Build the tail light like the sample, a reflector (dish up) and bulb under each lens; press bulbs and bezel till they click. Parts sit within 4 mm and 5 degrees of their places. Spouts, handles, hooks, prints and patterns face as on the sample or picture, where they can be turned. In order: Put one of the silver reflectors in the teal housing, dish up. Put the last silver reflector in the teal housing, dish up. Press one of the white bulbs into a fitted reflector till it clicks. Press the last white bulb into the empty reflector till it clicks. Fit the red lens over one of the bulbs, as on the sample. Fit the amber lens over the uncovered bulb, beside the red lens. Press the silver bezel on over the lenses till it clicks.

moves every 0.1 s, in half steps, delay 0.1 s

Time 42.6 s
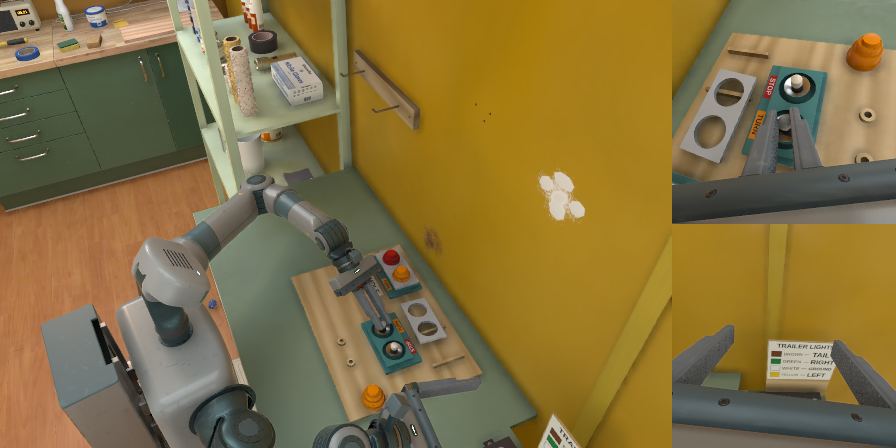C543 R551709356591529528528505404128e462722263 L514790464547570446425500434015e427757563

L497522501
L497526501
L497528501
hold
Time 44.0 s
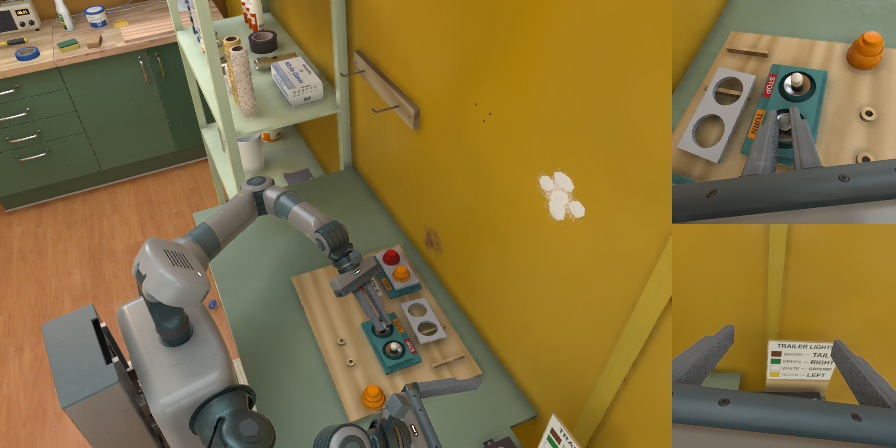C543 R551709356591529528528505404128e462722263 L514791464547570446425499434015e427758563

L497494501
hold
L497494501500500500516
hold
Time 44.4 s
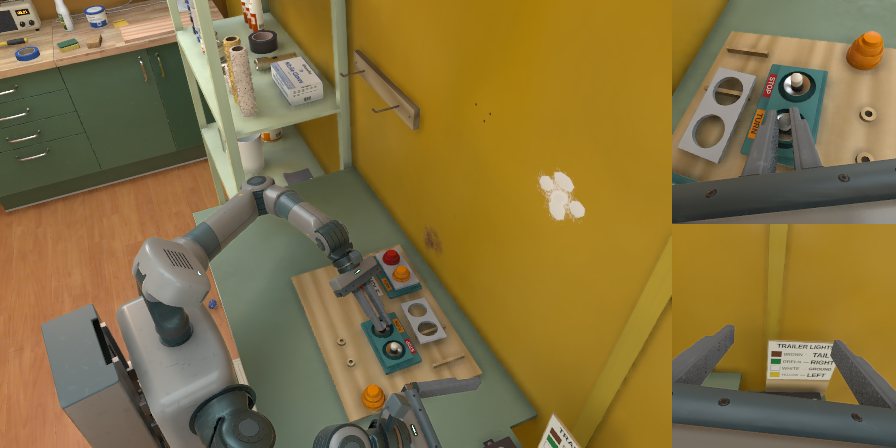C543 R551709356591529528528505404128e462722263 L514790464547570446425500434017e428757563

L497496501
hold
hold
hold
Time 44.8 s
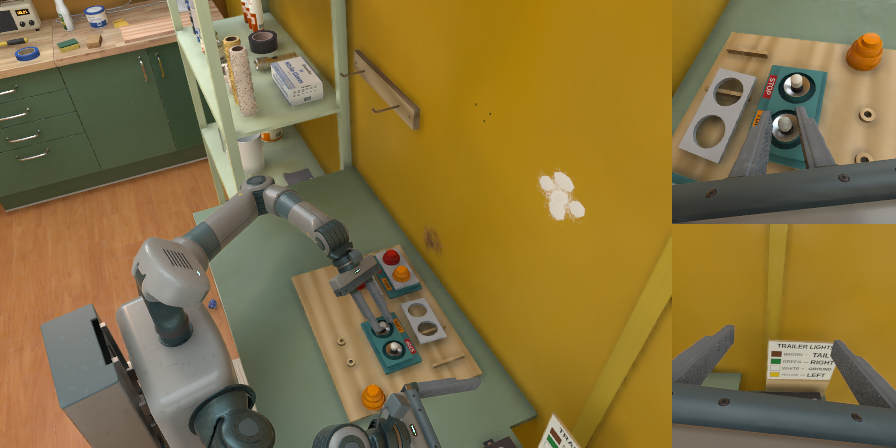C543 R551709356591529528528505404128e462722263 L514790464547570446425500434031e428757563

hold
L497474505498498499500
L493450514498496499540
L480442547499494497540e457464524
L466450583499494497523
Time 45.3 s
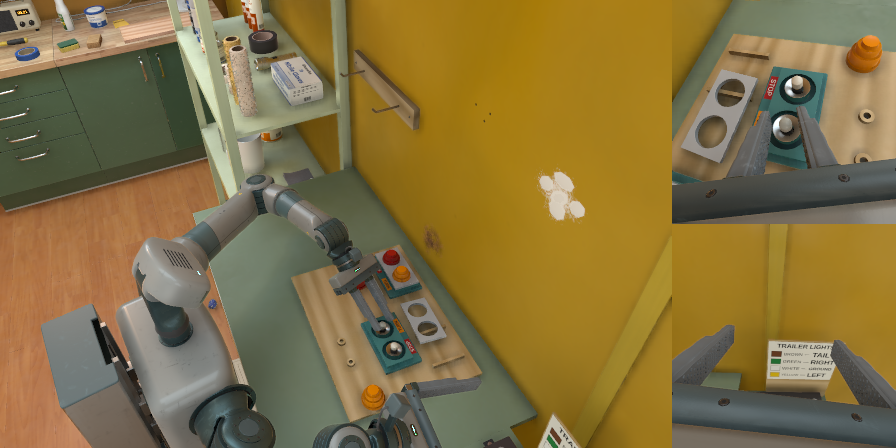C543 R551709356591529528528505404128e462722263 L514786465547570446425499433065e426755564

L455468614499494497500
L449482630498494499500
L448492634498494499500
L447498636498494499500
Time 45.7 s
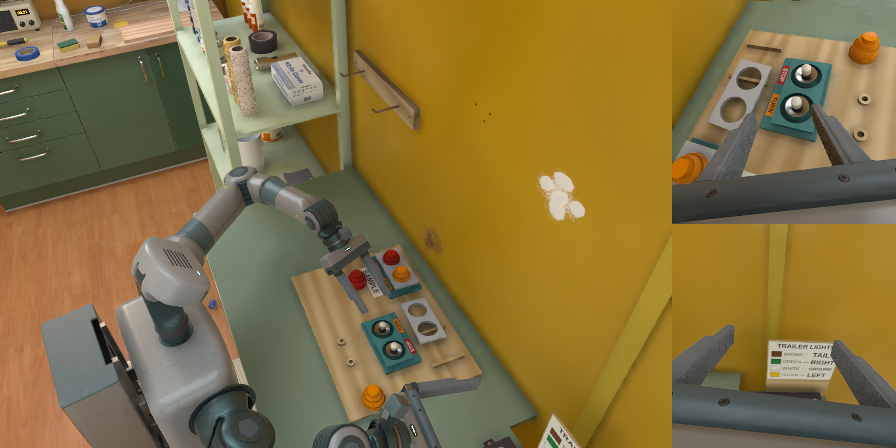C543 R551709356591529529528505404128e462721263 L508781481550569448428500431072e408753571

L447498636498494499500
L447500633498494499500
L454506616498492499500e392500514
L463512591
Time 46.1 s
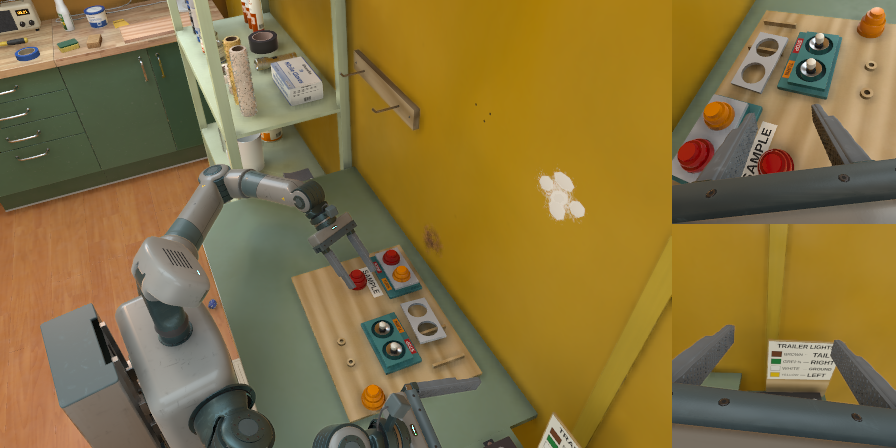C543 R551709356591529529528505404128e462721263 L500781502552568449430500429072e389754575

L475512558500494500500
hold
hold
hold
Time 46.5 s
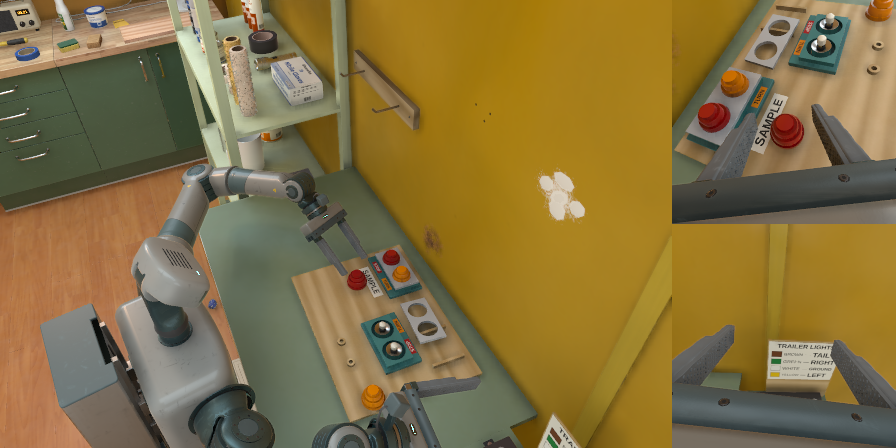C543 R551709356591529528528505404128e462722263 L496783511554568450432500427072e382754575

hold
hold
L506520492
L513542485
L516558484
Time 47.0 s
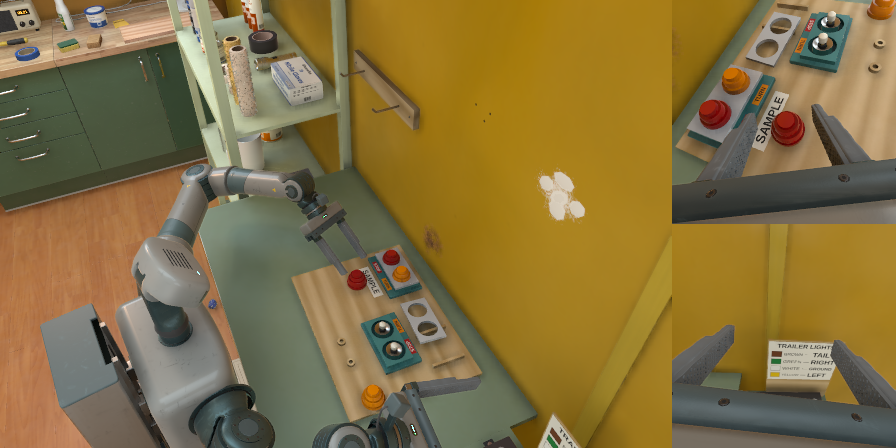C543 R551709356591529528528505404128e462722263 L497785511554568450432500426072e383755575

L511560488
L506548492
L501532496
L499518497
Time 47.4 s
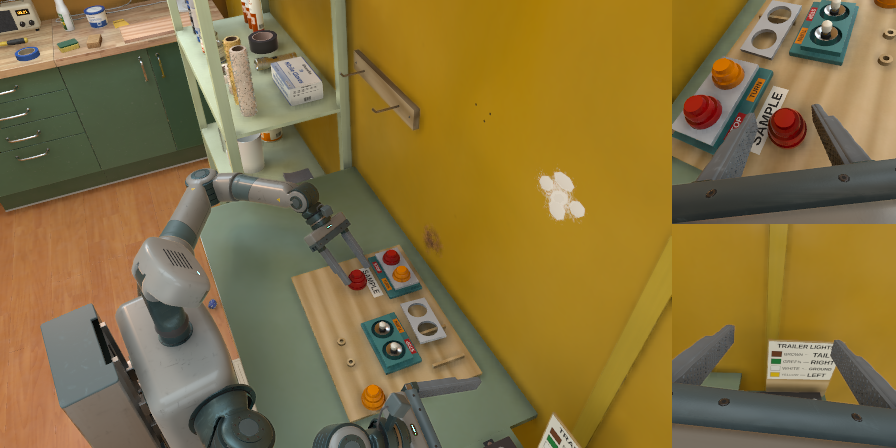C543 R551709356591529528528505404128e462722263 L499793509554568450432499427072e384759575

hold
hold
L497500501500500500470
hold
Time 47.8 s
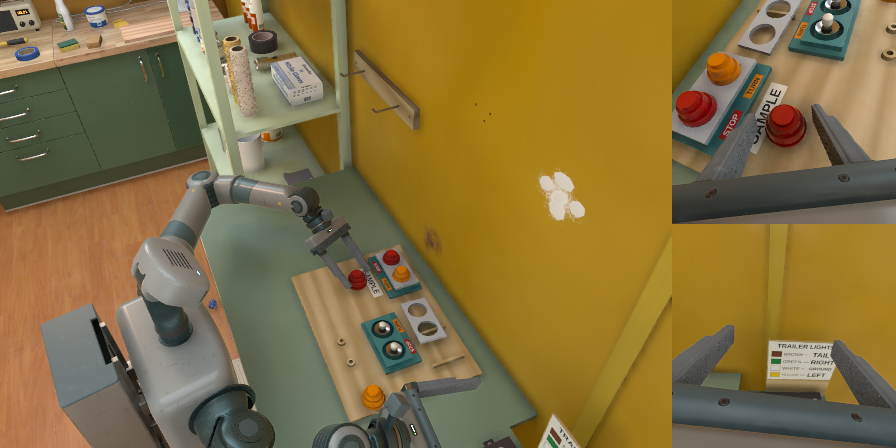C543 R551709356591529528528505404128e462722263 L499795509554568450432500426072e385759574

L497498501
hold
hold
L498498499500500500492
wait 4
L498498499
hold
hold
L500472493501502498500
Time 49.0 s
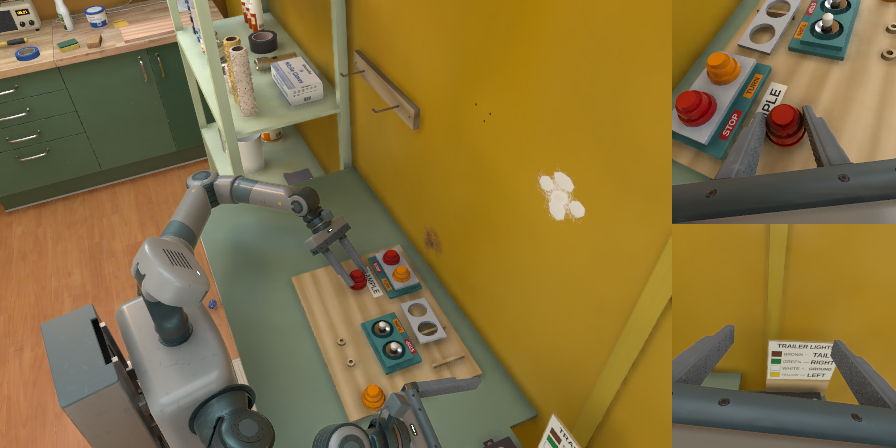C543 R551709356591529528528505404128e462722263 L499795509554568450432499426049e385759574

L505444482501506498500
L515422452
L528416420500508500500e577460496
L536432389500508500500e602466489
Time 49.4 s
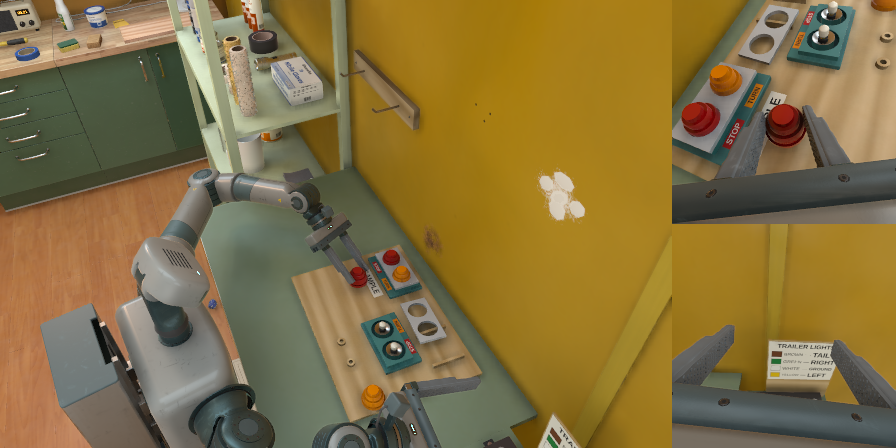C543 R551709356591529528528505404128e462722263 L500787505553568449431500428049e390756574

L542450369500508500500
L544470359500508500500
L545484354498508499500
L548492354498508499500
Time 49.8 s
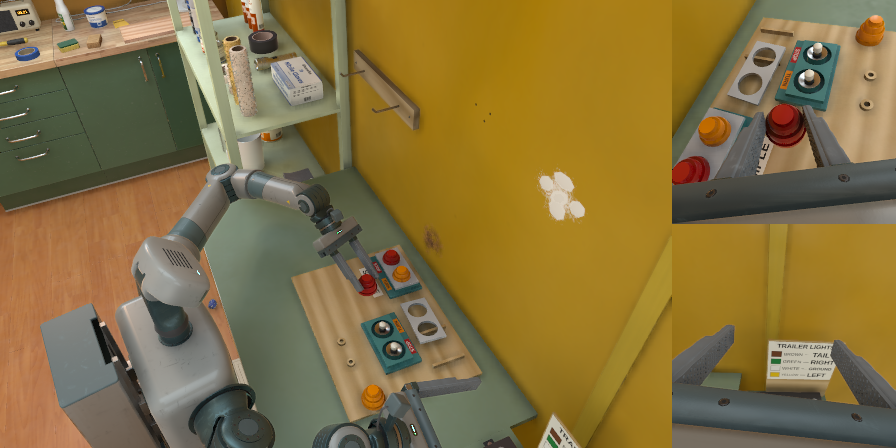C543 R551709356591529528528505404128e462721263 L507780486550568447428500431049e410752571

L548494354e639492444
L549496352500506500500e639488437
L547498355500506500500e633486431
L539504374501508498500
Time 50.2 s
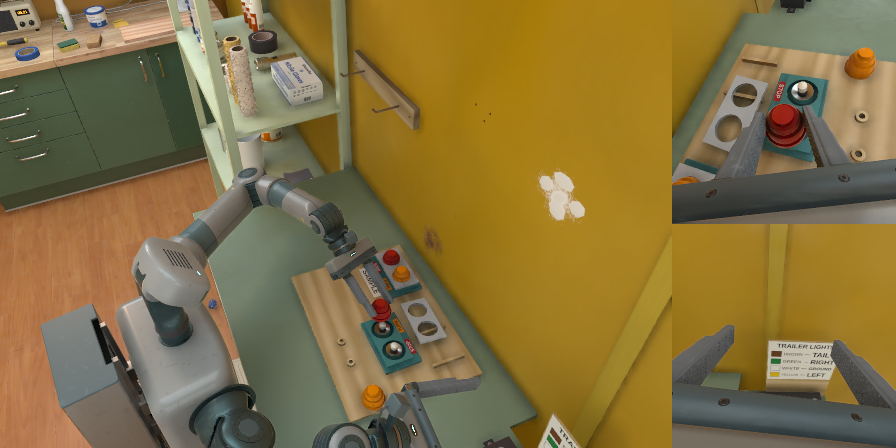C543 R551710356591530528528505404128e462722263 L515779463548568445425499434049e431751562

L529512399499508497500
L516512436
hold
hold
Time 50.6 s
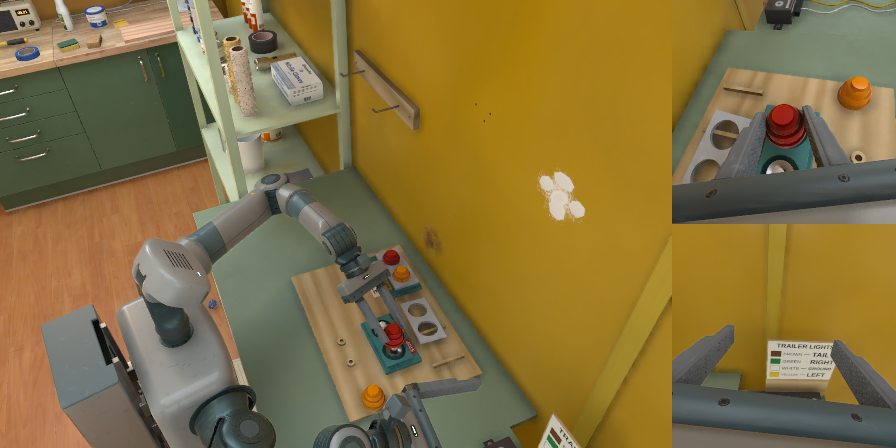C543 R551710356591530528528505404128e462722263 L520781448547568443423500437049e442752555

L499498497
hold
hold
L497518501
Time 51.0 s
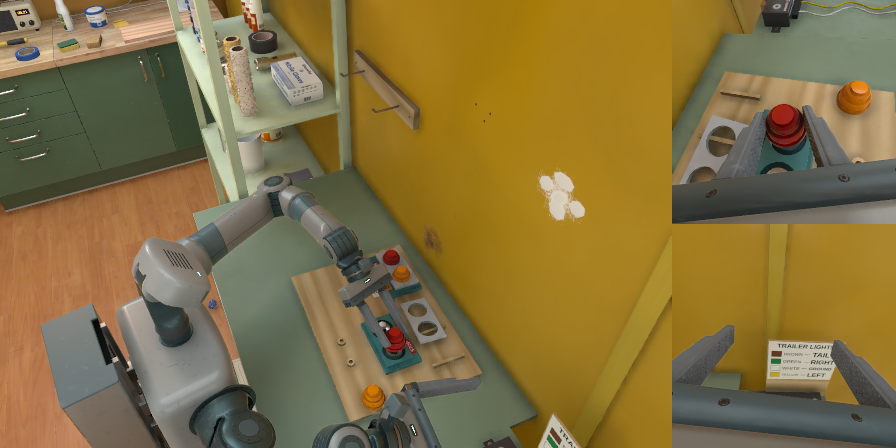C543 R551709356591529528528505404128e462722263 L520781447547568443423500437049e442752555

L496536502
L496548502
L496546502
L497540501
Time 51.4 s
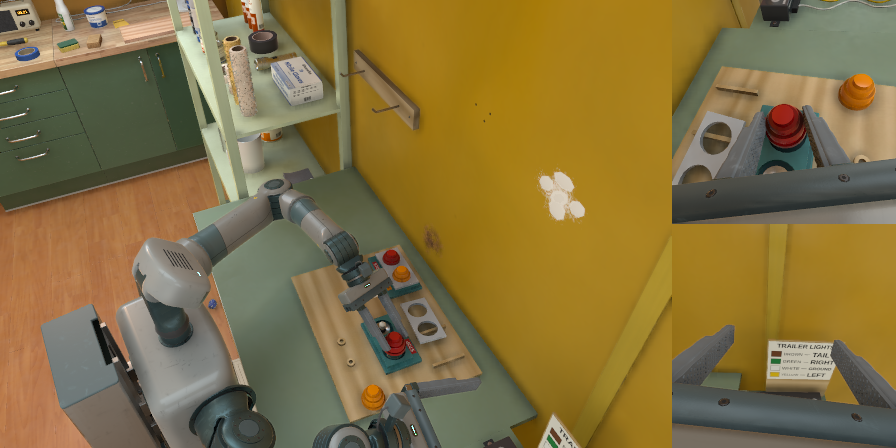C543 R551709356591529528528505404128e462722263 L520788447547568443422500437049e441756555

L497534501
L497522501
hold
L497504501
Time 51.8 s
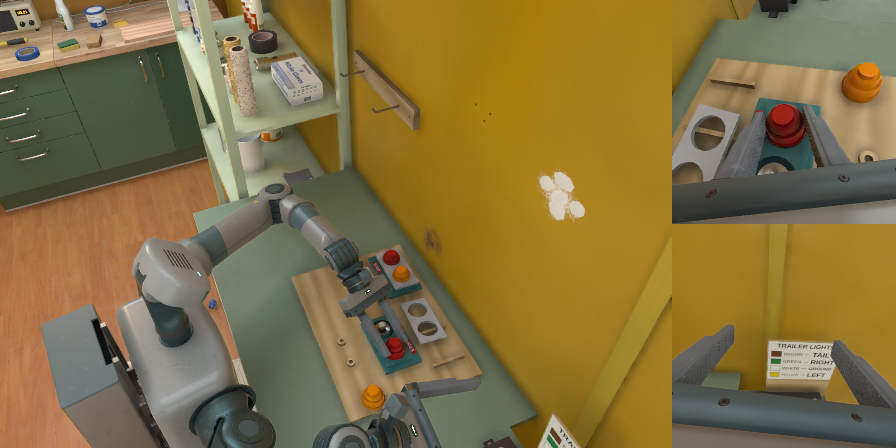C543 R551709356591529528528505404128e462722263 L520792447547568443423500437049e441759555

hold
hold
L497498501500500500513
hold
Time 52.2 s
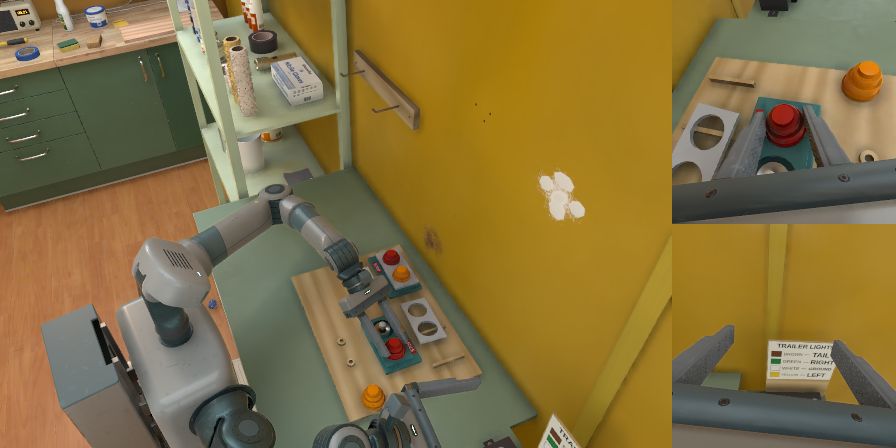C543 R551709356591529528528505404128e462722263 L520792447547568443423500437062e441760555

hold
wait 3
L497474501500502500500
L495450497500504500510
L483428474500508500500e520450492
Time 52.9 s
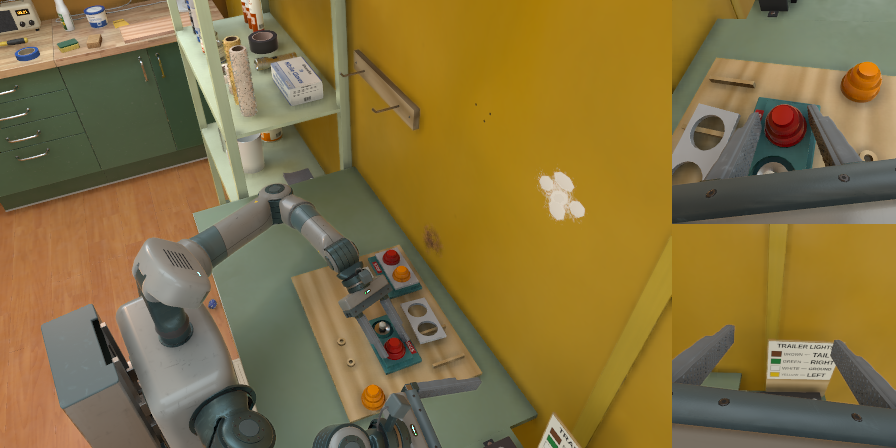C543 R551709356591529528528505404128e462722263 L520789447546568443422500437067e441758555

L467424449500508500500e531446482
L450440420500510500500e542450470
L439460401500508500500
L431482391498508499500
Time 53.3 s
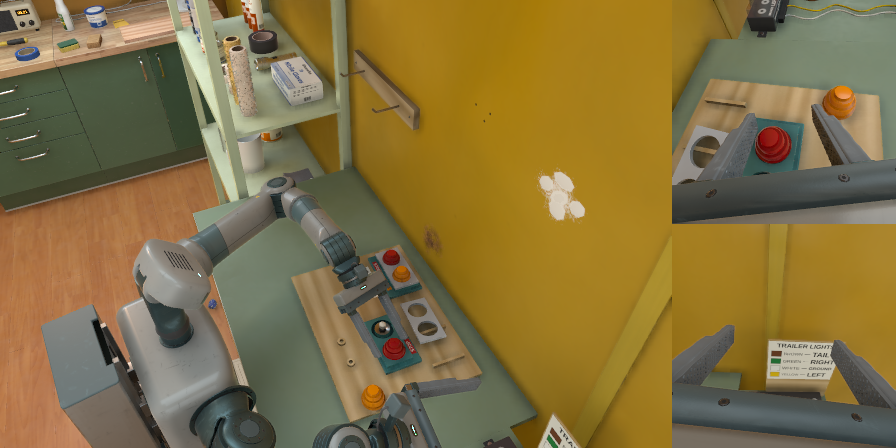C543 R551709356591529528528505404128e462721263 L514779438543568441419500441072e446750551

L429502390498508499500
L440516407498510499500
L454526428498510499500
L470522456
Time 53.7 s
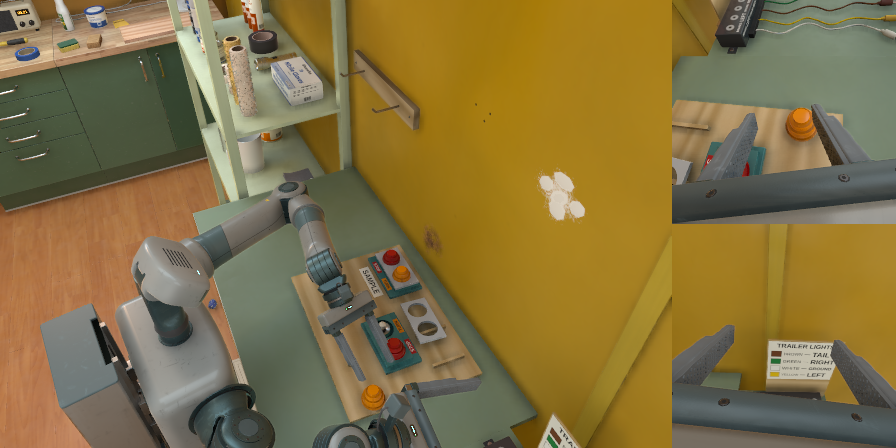C543 R551710356591529528528505404128e462721263 L505782421541567438416500445072e454751544

hold
L491504492
hold
hold
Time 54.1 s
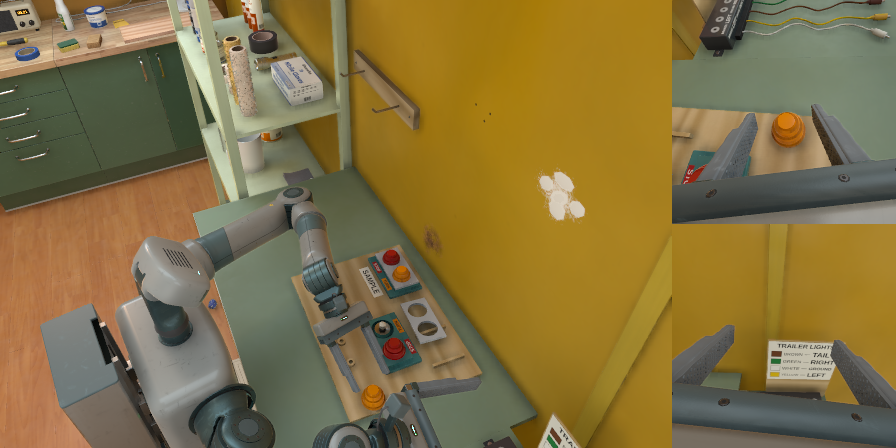C543 R551709356591529528528505404128e462721263 L503783419540567438416500446072e456753542

hold
Re506510502 L503522492
L508542484
L508558481
L507556486
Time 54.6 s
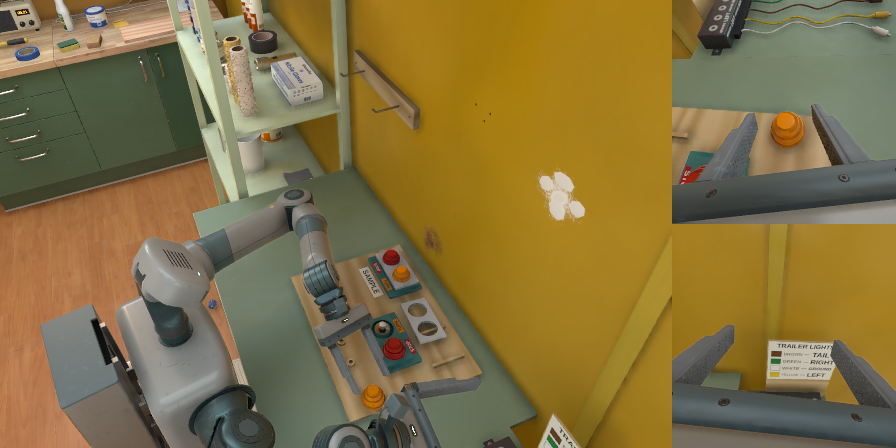C543 R551710356591530528528505404128e463722263 L504787418540567438416500446072e457758541

L501548491
L499532497500500500500
L498518499
hold
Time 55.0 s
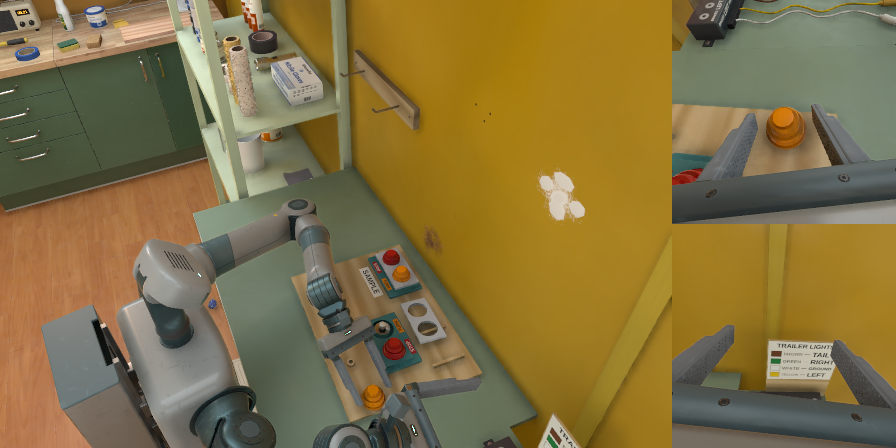C543 R551709356591530528528505404128e463722263 L505794417540567438416500446072e457763539

hold
L497500501500500500470
hold
hold
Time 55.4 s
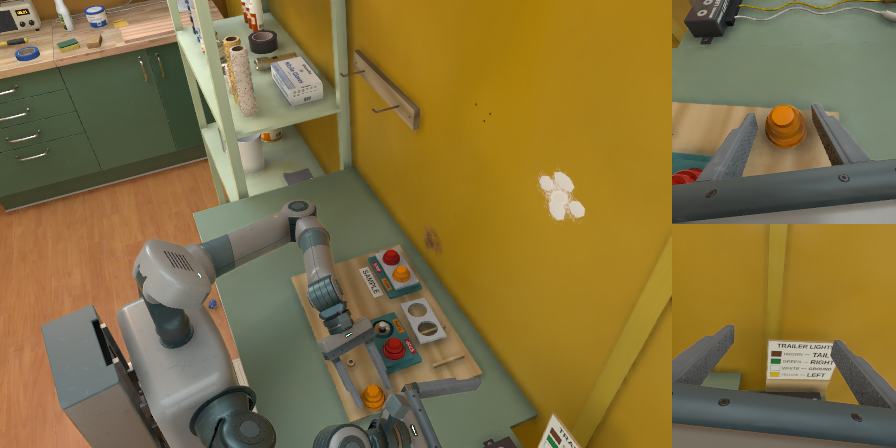C543 R551709356591529528528505404128e463722263 L505795417540567438416500446049e457764539

hold
hold
L497498501500500500492
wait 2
L498472503
L499444512500498500500
L504416537e485432529
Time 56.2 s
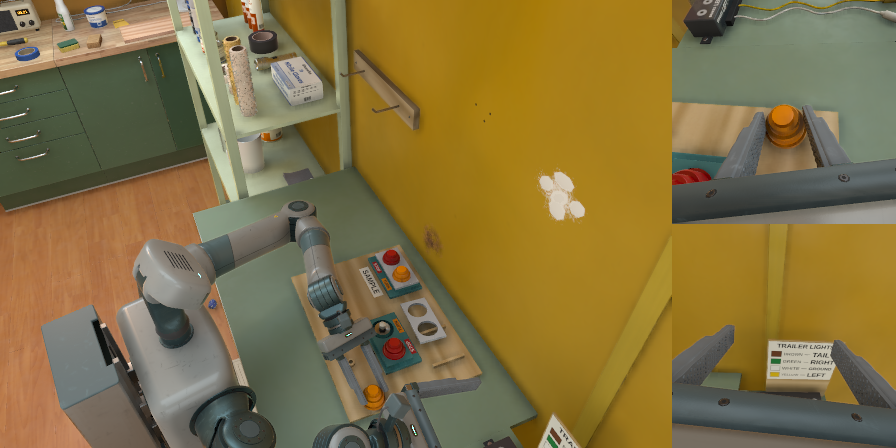C543 R551709356591529528528505404128e463722263 L505793417540567438416500446049e457761540

L510404567500496500500e465420544
L515414599
L519434622498496499500
L523462638500496500500
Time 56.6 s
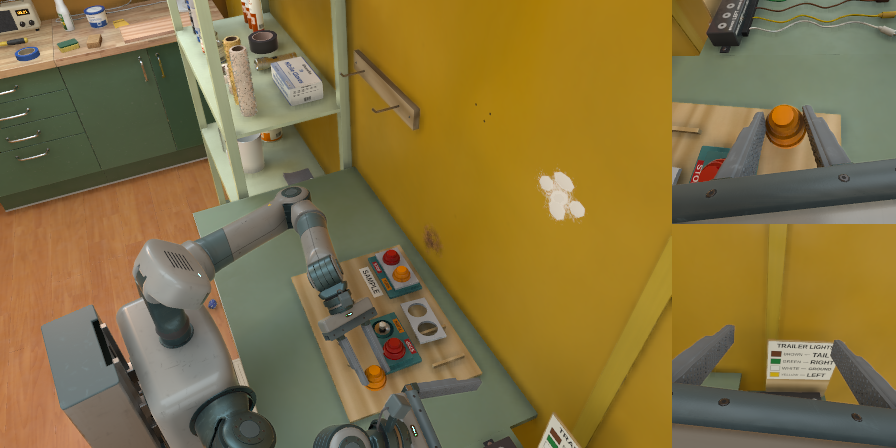C543 R551709356591529528528505404128e463722263 L507780427541568439417500445049e450751548

L525480645
L526494648500496500500
L524504644
L519518622500496500500
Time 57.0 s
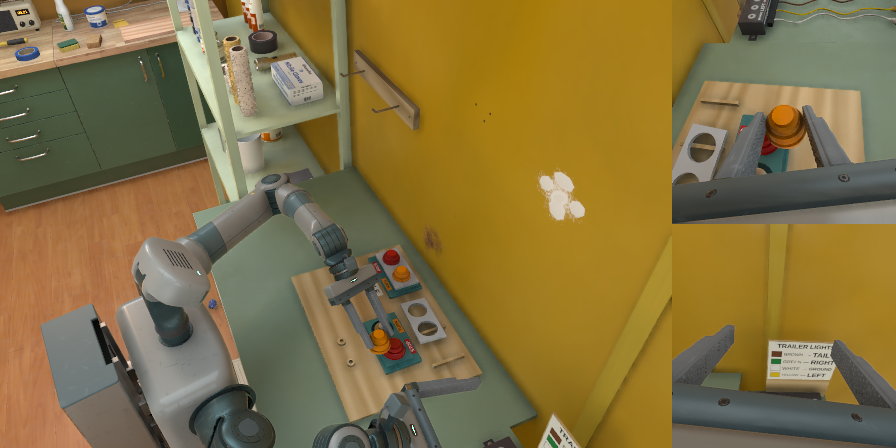C543 R551709356591529529528505404128e462722263 L512777452542567439418499443049e435752559

L514528594501496498500
L509524559
hold
hold
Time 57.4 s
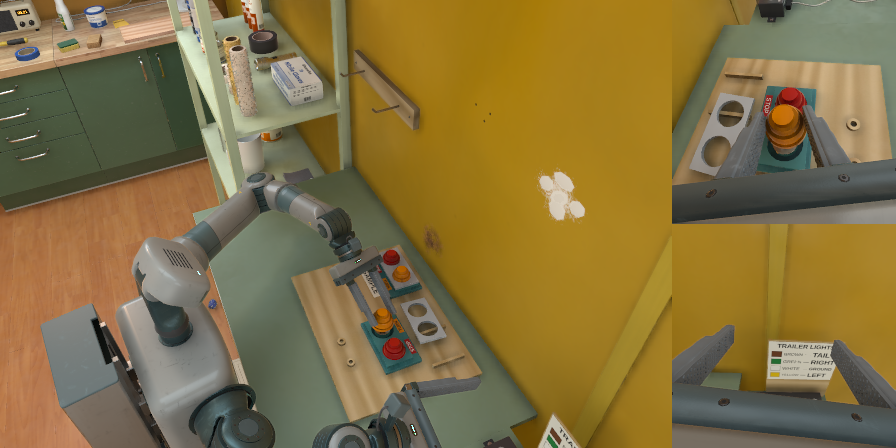C543 R551709356591529528528505404128e462722263 L514781463543567440419500442049e428755563

hold
hold
hold
L497518501
L496538499
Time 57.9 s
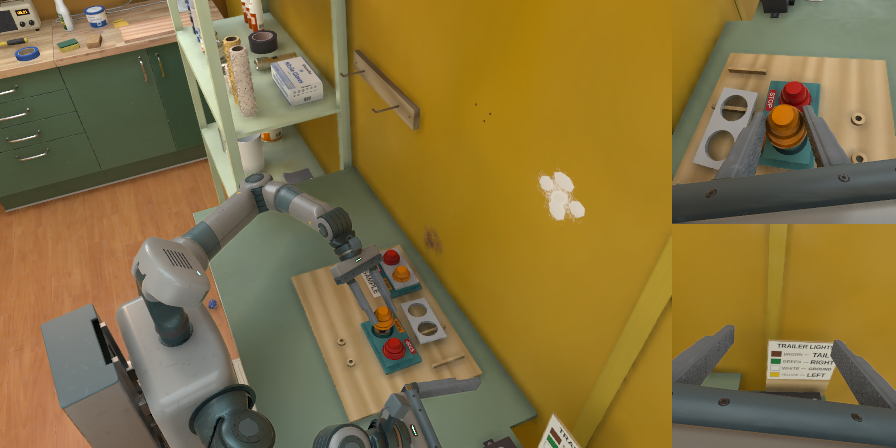C543 R551709356591529528528505404128e462722263 L514781464543567440419500441049e427756563

L496548499
L496548499
L497540501
L497534501
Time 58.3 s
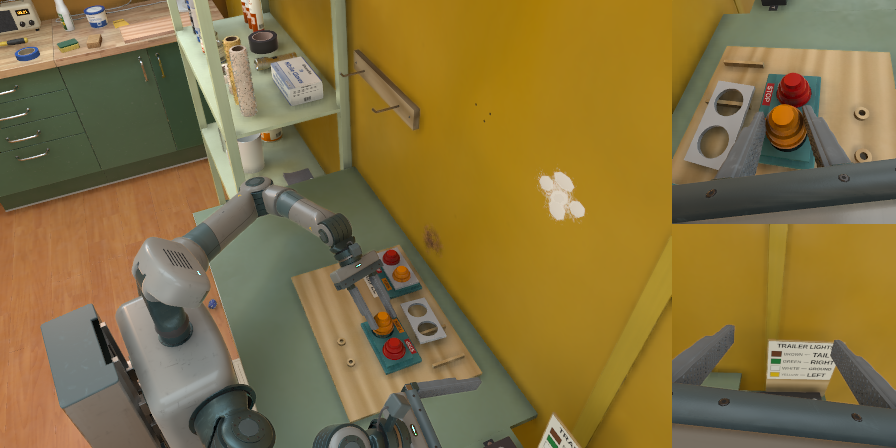C543 R551709356591529528528505404128e462722263 L514788464543567440419500441049e426760563

L497522501
L497512501
hold
hold
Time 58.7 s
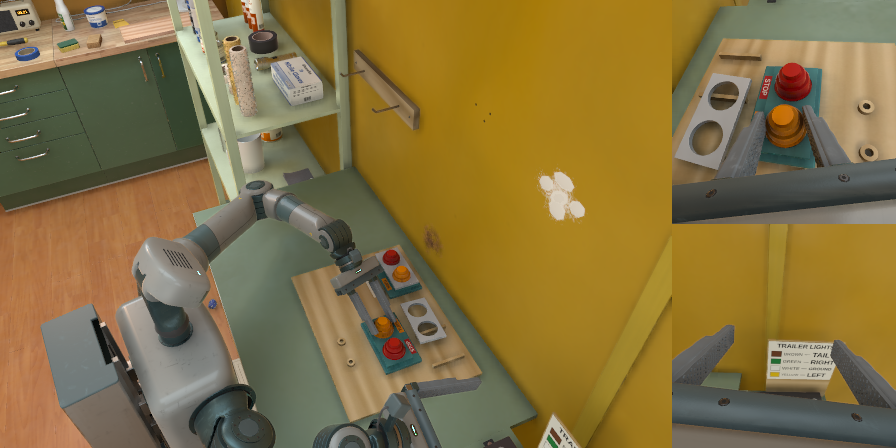C543 R551709356591529528528505404128e462722263 L514792464544567440419500441049e426762563

hold
L497500501500500500513
hold
hold
hold
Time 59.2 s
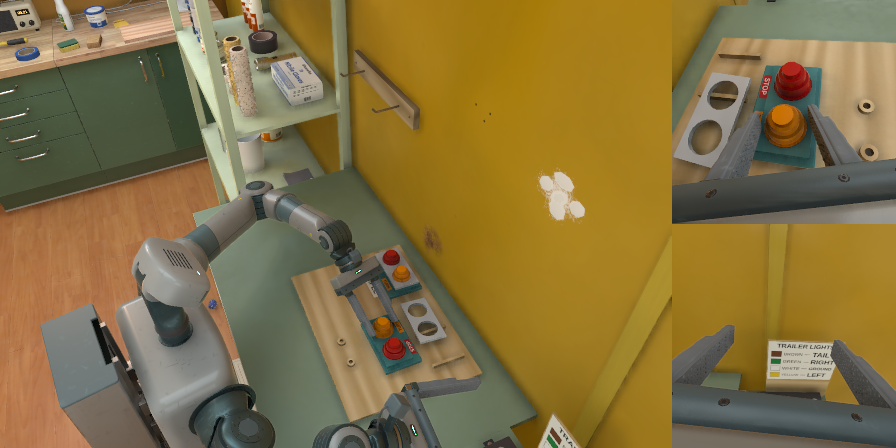C543 R551709356591529528528505404128e462722263 L514792464543567440419500441062e426763563

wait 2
L497476501498508499500
L502452501498516499517
L518432510497522498500
L537428517497526498500
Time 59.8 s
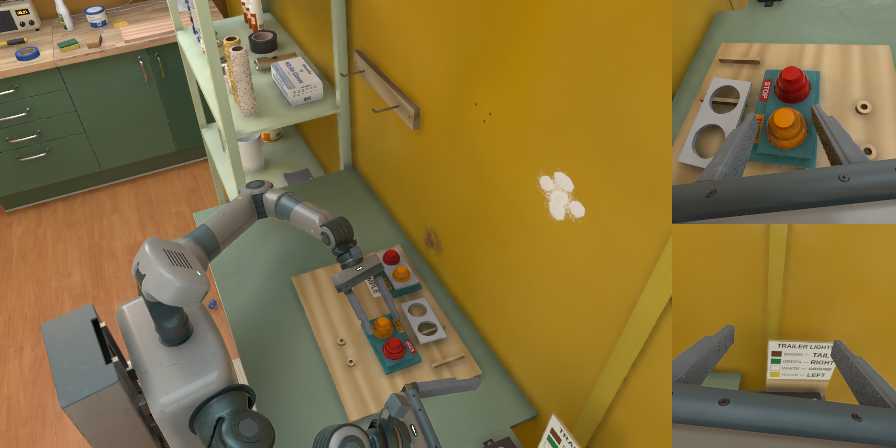C543 R551709356591529528528505404128e462722263 L515786464539567436415500448079e427760563

L565444529497526498500
L587466539496528499500
L601488544496528499500
L604502546497526498500
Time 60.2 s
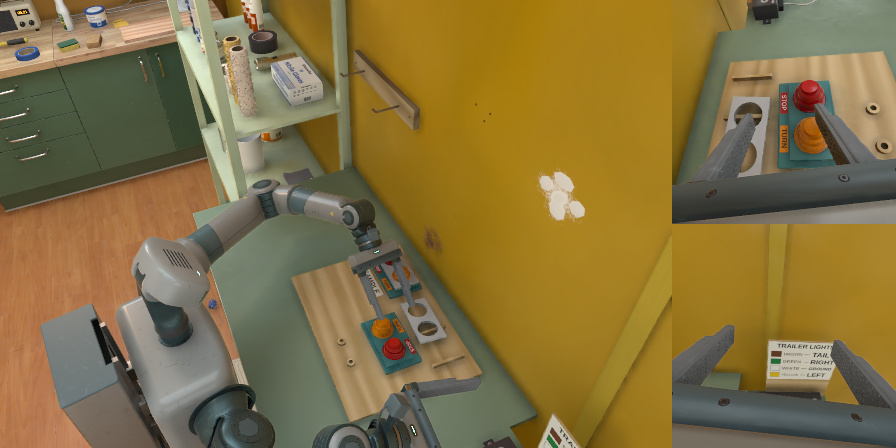C543 R551709356591529528528505404128e462722263 L526780469530565431409499459079e436759558

L587516539495526497500
L565526529497524498500
L538526518497518498500
hold
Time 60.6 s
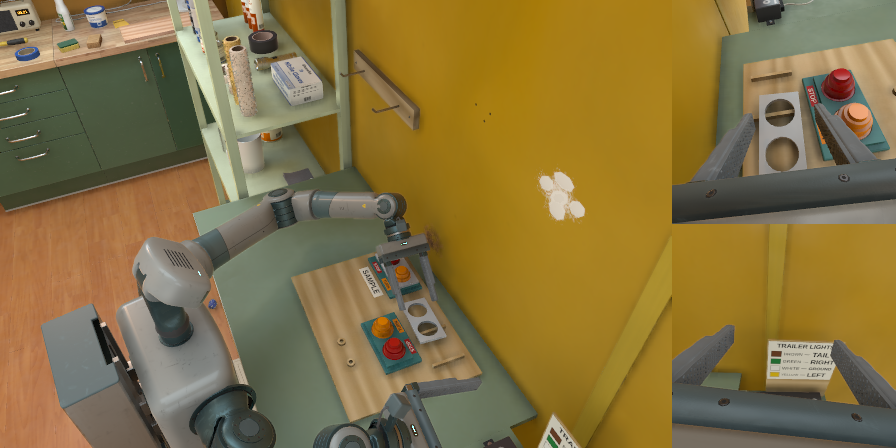C543 R551710356591529528528505404128e462722263 L538784474521563426404499472079e446762550

hold
hold
hold
hold
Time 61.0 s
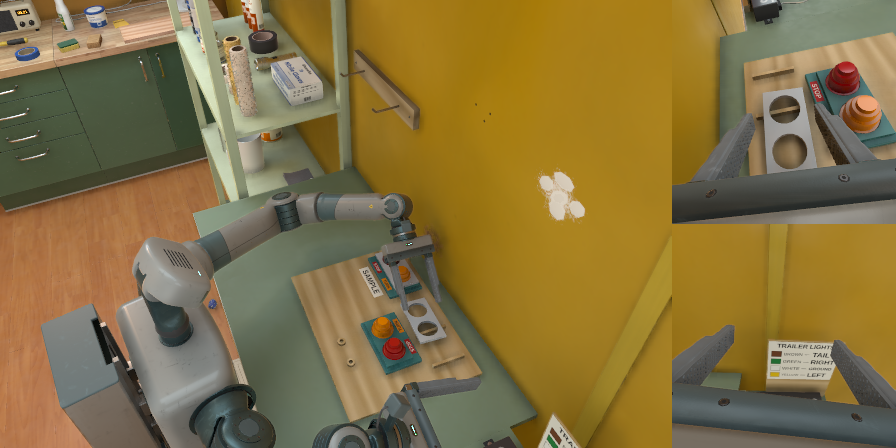C543 R551709356591529528528505404128e462722263 L539785475520563425404500474079e447763549

L501520491
L502540482
L503554478
L502556482
L499544490501500498500
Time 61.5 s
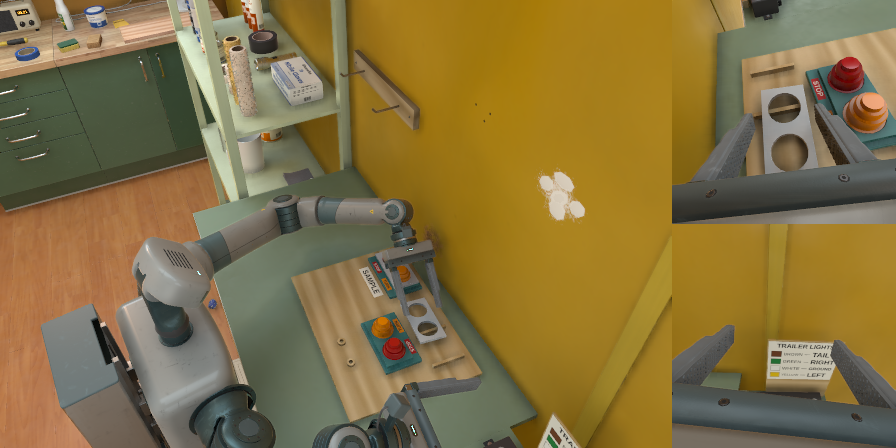C543 R551709356591529528528505404128e462722263 L540790472520563425404499474079e447767548

L498530496
L498516499
hold
L497502501
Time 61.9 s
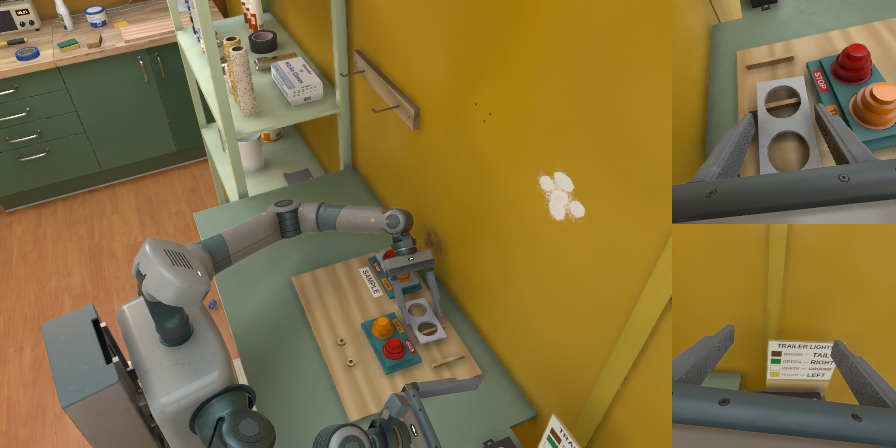C543 R551709356591529528528505404128e462722263 L540795472520563425404500474079e447769548

L497500501500500500479
hold
hold
hold
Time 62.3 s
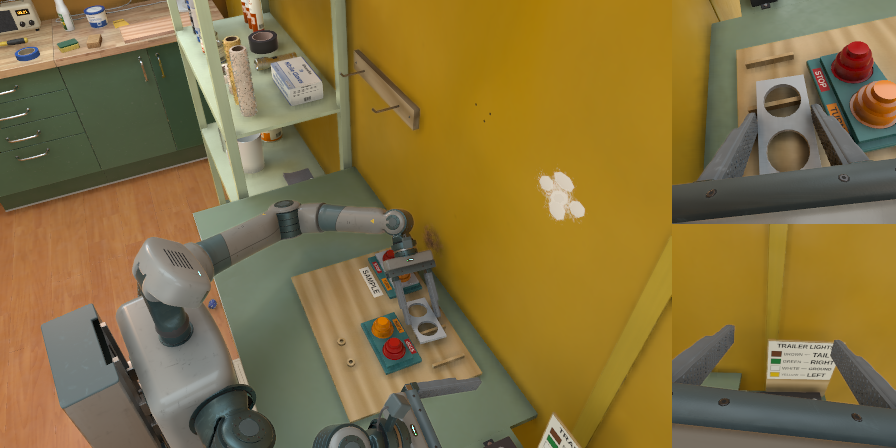C543 R551709356591529528528505404128e462722263 L540796472520563425404500474070e447769548

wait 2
L496474499502498501500
L492448497506496502500
L482416488508494503500e504436512
L465400477509494501500
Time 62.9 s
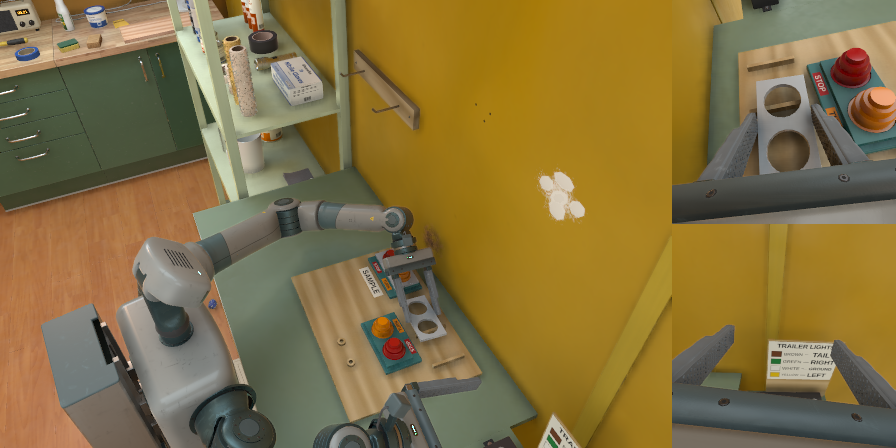C543 R551709356591529528528505404128e462722263 L540790471521565427404500472070e447765548

L439410461508494503500
L416430449506494502500
L400462437506494502500
L394488431506494502500
